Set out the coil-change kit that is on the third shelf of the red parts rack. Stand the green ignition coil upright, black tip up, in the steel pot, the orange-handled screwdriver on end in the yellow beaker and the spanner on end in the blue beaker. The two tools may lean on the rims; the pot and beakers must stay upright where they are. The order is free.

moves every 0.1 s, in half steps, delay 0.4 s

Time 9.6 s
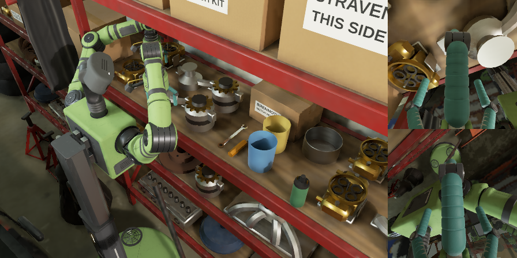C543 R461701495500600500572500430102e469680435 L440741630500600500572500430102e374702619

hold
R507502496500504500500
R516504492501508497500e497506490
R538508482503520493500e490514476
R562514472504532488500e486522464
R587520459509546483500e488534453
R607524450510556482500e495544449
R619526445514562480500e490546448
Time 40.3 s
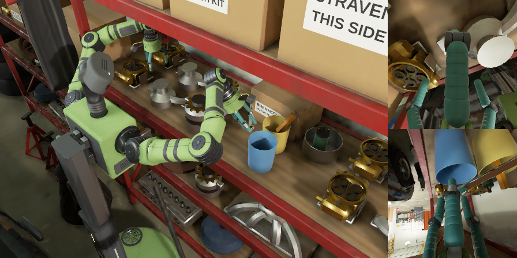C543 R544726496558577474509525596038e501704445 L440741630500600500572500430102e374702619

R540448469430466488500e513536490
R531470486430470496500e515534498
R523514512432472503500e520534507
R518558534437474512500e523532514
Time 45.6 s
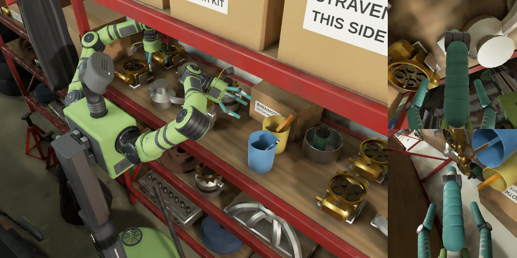C543 R538708503585536462467593515080e492685455 L440741630500600500572500430102e374702619

done
